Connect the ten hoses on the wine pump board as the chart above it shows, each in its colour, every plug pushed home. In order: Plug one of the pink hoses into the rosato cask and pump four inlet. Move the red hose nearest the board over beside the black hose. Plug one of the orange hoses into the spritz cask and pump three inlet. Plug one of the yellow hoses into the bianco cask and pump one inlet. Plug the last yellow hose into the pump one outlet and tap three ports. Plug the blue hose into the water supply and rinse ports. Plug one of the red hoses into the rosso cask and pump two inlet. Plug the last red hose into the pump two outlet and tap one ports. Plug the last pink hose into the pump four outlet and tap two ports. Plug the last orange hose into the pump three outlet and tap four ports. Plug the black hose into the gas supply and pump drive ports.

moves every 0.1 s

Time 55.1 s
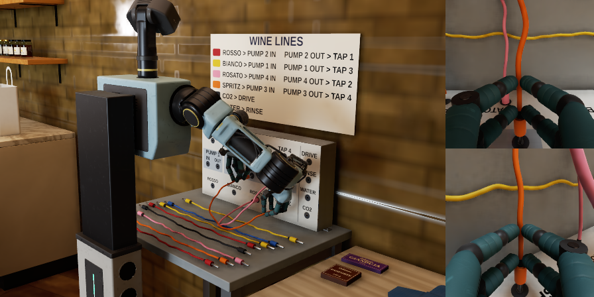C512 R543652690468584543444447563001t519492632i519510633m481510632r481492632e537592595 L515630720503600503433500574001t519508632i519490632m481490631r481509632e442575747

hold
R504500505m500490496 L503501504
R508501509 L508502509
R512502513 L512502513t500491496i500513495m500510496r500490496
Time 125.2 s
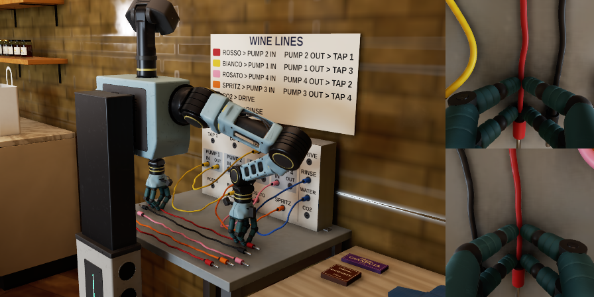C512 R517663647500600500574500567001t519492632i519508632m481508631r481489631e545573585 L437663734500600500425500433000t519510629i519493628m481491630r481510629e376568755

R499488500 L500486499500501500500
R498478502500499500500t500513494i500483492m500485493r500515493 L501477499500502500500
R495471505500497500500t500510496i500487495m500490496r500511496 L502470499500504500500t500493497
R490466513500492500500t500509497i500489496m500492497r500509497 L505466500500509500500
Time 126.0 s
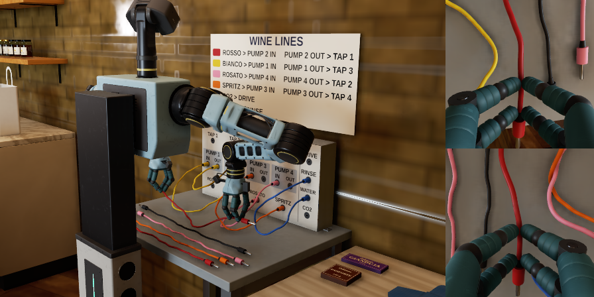C512 R510644657501600499559500581001t519492632i519508632m481508631r481490631e548571592 L440644735500600501412500452000t519509629i519493628m481491630r481509630e372561755

R479465531499480499500t500514493i500481490m500483492r500517492e508500545 L512465503500522501500
R479465531499480499500t500515493i500480490m500483491e507498547 L512465503500521500500
R479466530500480499500t500514493i500482491m500484492r500516492 L511466503500521500500
R481469527500482499500t500513494i500483492m500486493r500514493 L510469504500519500500
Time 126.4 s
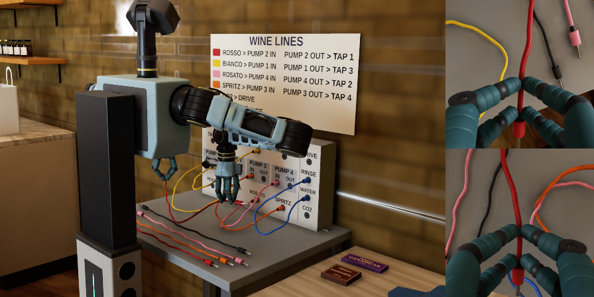C512 R504632667503600499539500592000t519492632i519508632m481508631r481490631e550571607 L444632736500600501403500475000t519509629i519494628m481491630r481509630e373559756

R484473523500485499500t500514494i500482491m500484493r500516493 L509473504500517500500
R489482515500490500500t500511495i500487494m500489495r500511495 L506482502500511500500
R494491508500495500500t500509496i500489495m500492496r500509496
hold
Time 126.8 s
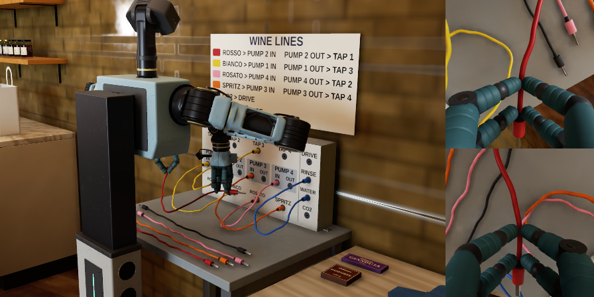C512 R500627673504600499528500596001t519492632i519509632m481508631r481489631e550570617 L446627737500600501401500487000t519509629i519494628m481491630r481509630e374557756

hold
R500499498
hold
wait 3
B501500500
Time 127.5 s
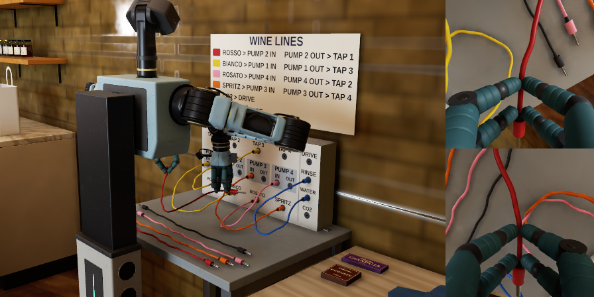C512 R500626673504600499528500596001t519492632i519509632m481509631r481490631e550570617 L446627737500600501401500487000t519509629i519494628m481491630r481509629e374557757

B503500500
B504500500
B506500500
B508500500
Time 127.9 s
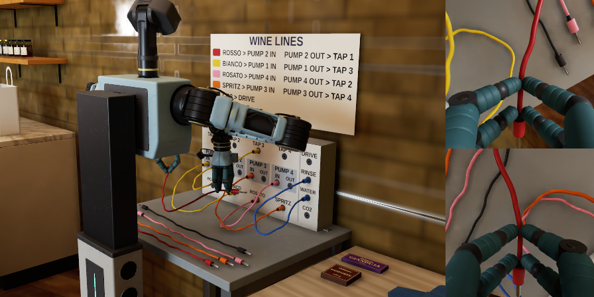C512 R501626674504600499528500596001t519492632i519509632m481509631r481490631e551570618 L448627738500600501401500487000t519509629i519494628m481491630r481509629e375557758

B509501500
B510501500
R499500499 B510500499
B511500499
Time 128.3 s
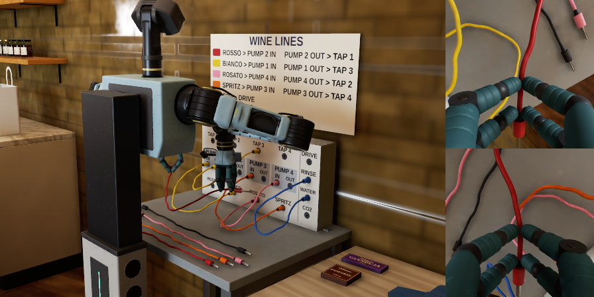C512 R504627677504600499528500596001t519492632i519509632m481509631r481490631e554570621 L450627741500600501401500487000t519509629i519494628m481491630r481509629e378557761

B510500500
B510500500
B508500500
B507501500
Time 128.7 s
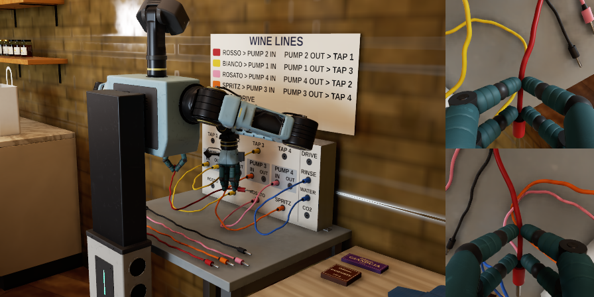C512 R507627679504600499529500596001t519492632i519509632m481509631r481490631e557570623 L453627744500600501401500487000t519509629i519494628m481491630r481509629e381557763

B506501500
B505500500
hold
hold
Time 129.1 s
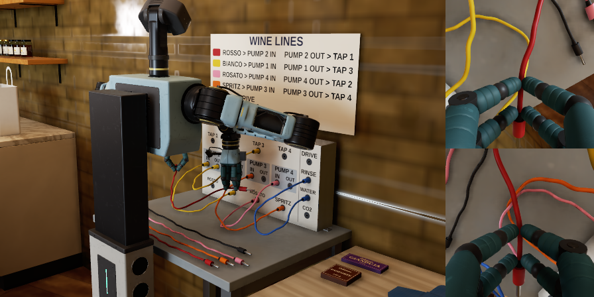C512 R508627681504600499528500596001t519492632i519509632m481509631r481490631e558570625 L455627746500600501401500487000t519509629i519494628m481491630r481509629e383557765

hold
hold
hold
hold
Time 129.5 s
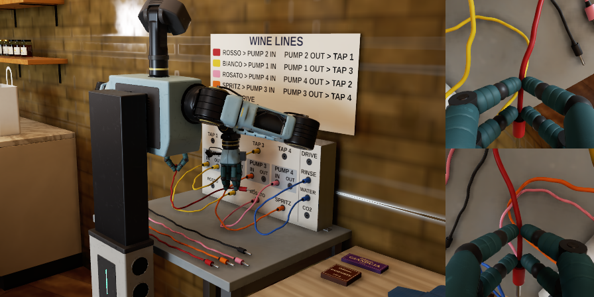C512 R508627680504600499528500596001t519492632i519509632m481509631r481490631e558570625 L455627745500600501401500487000t519509629i519494628m481491630r481509629e383557765

R494494503500498499500 L499501504500504496500
R488487508500496499500 L499503509499507492500
R481479513500494498500 L497505514498512487500
R477475516500493498500 L496506518497514484500
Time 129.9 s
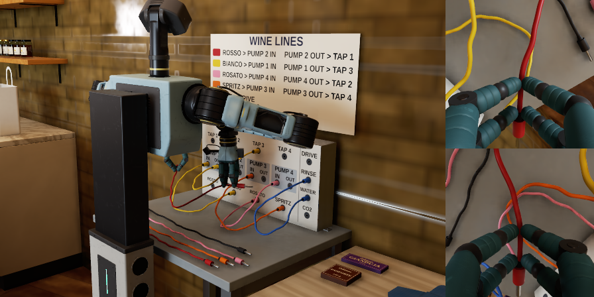C512 R505623683505600499525499597001t519492632i519509632m481509631r481490631e558569630 L455628748507600500400506494000t519509629i519494628m481491630r481509629e378555762

R475473517499492498500 L496507520496516483500
R475473518499492498500 L496507521496516483500
R476475518500491498500e488483541 L497507522495516483500
R476477519500490498500e488476540 L497507521495516482500r500487494
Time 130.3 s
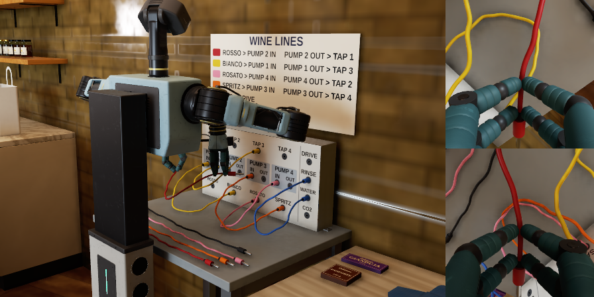C512 R497615689507600499516500599001t519492632i519509632m481509631r481490631e554566644 L454630754524597491404525511000t519509629i519494628m481491630r481509630e369551756

R477480520500489498500e488477536 L497507521495516482500
R478484521500488499500e486483532 L496507520495515482500
R480488523500486500500 L496508520494515482500i500509496
R481492524501484500500 L496508519494514482500
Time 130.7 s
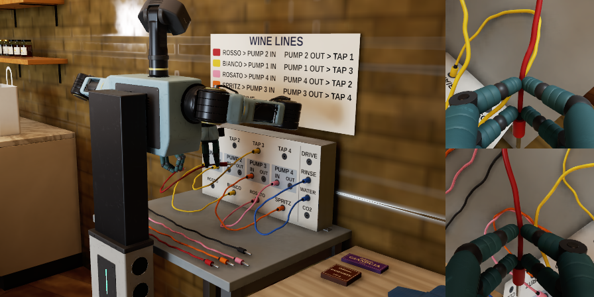C512 R490609696509600500502500600001t519492632i519509632m481509631r481490631e549560655 L453633761541589479414545525000t519509629i519494628m481491630r481509630e365549753

R483495526501482500500 L496508519494514481500
R483499527501481501500 L496509518493513481500
R484503529500480501500 L496509517493513481500
R485506530500479501500t500510496i500487495m500489496r500510496 L496509516492512481500
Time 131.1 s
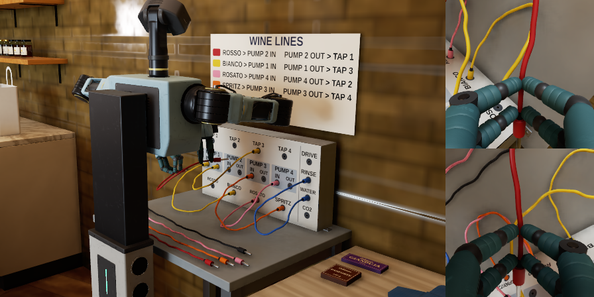C512 R485608704509600501484500599001t519492632i519509632m481509631r481490631e543559663 L452636767552578466428562532000t519509629i519494628m481491630r481509630e367551755

R487509531500478501500t500511495i500485493m500488495r500512495 L496508515491512481500
R488512532501477502500t500512494i500484492m500486494r500513494 L496508515491511480500
R490514533500476502500t500513494i500482491m500485493r500515493 L498509514490511481500
R492516535500476502500t500514493i500481490m500483492r500517492 L502511512490511481500
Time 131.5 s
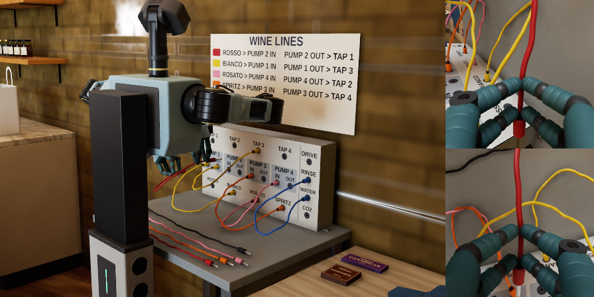C512 R480612717507600502457501590000t519492632i519508632m481508631r481490631e537559669 L451639773563559449450581532000t519509629i519495628m481491630r481509630e374556760

R496519538500476502500t500515493i500480490 L509515506489511482500e537540513
R502523540500477502500 L516519499489510483500e538549507
R511526538500482502500e484513509 L526523486491507487500e532550499
R519527533500488502500 L534525475493503492500e525545494
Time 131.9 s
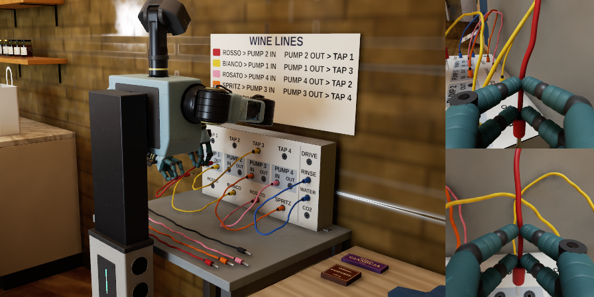C512 R480619730504600502435501576000t519492632i519508632m481508631r481490631e531561673 L455644774565539435471592526000t519509629i519495628m481491630r481509630e386570763

R523526526 L538524468496501496500e517537491
R524524521 L537522467e513531490
R520520516 L531517471e509524491
R515516512 L524512477e506518492
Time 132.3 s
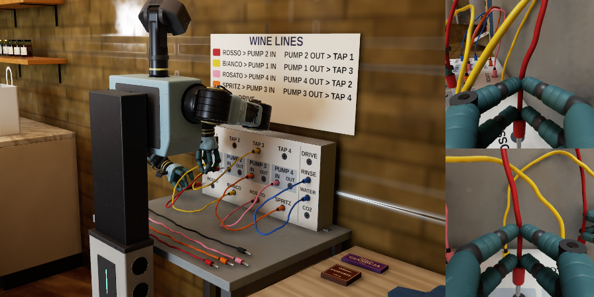C512 R487627739502600502431501573000t519492632i519508632m481508631r481490631e528565674 L467652764566534433475594523000t519509629i519495628m481491630r481509630e391581760

R509510507 L514506486
L507502492
Rt500511495i500485493m500488494r500513494
Rt500509497i500489496m500492497r500508497
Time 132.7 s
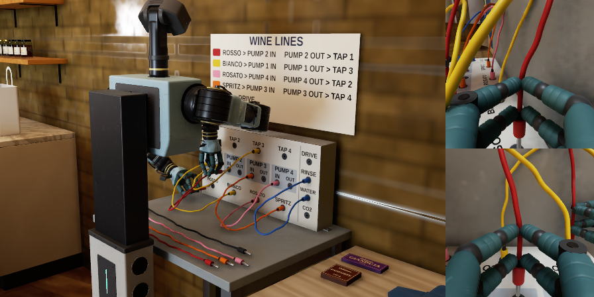C512 R489630741503600502431500573000t519492632i519508632m481508631r481490631e527566674 L471654760566534433474594523000t519509629i519495628m481491630r481509630e391584759

hold
Rt500509496
R500499498
hold
R502497500500499500500i500489495 L501498502500502499500
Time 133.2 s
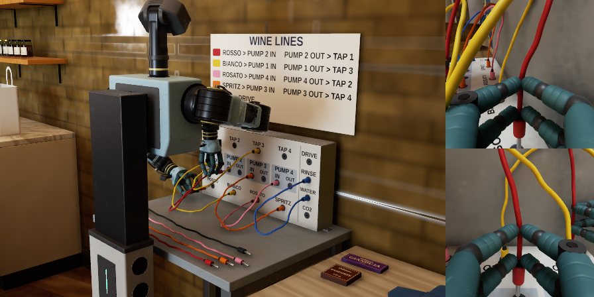C512 R489630741503600502432500573001t519491633i519508632m481508631r481489631e528566674 L471654760566534433474594523000t519509629i519495628m481491630r481509630e391584759

R504496502500498501500 L502497504500504499500
R505496503 L504497504500505499500e513508499
R505498503 L505499503e510509497
R505500503 L506500502e509509497
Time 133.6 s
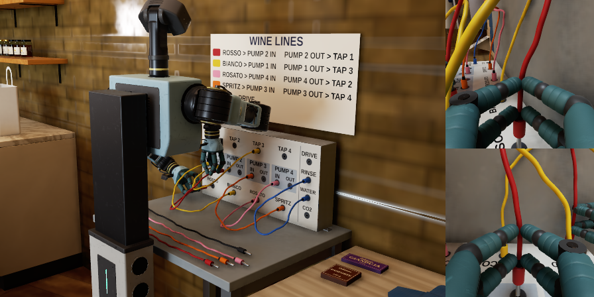C512 R491629742502600502430500572001t519492632i519508632m481508631r481489631e527566674 L472653762563534430476594524000t519509629i519495628m481491630r481509630e394586759

R505501503 L507500502e509508497
R507501504 L507500503e509507497
R507500504 L507499504e510506498
R505499503 L505499503e507504498
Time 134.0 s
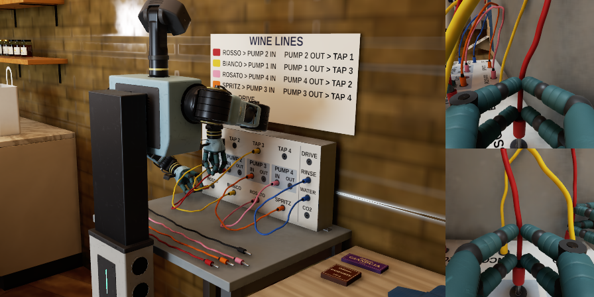C512 R493629744502600502430500572001t519492632i519508632m481508631r481489631e527566675 L474653764563534430477594524000t519509629i519495628m481491630r481509630e397588758

R503499501
hold
L500499499
hold
hold
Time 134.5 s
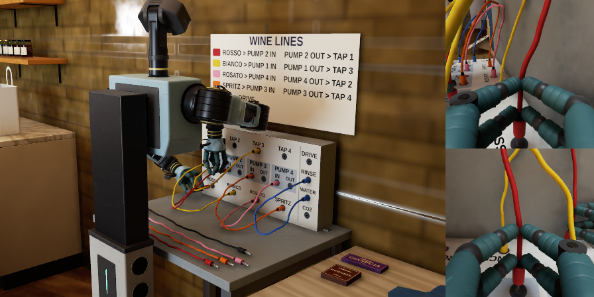C512 R493629744502600502430500572001t519492632i519508632m481508631r481489631e527565675 L475653764563534430476594524000t519509629i519495628m481491630r481509630e398589758

hold
R505500503 L506499502
R509501507 L511500506
R513502511t500510496i500488495m500491496r500510496 L516500509
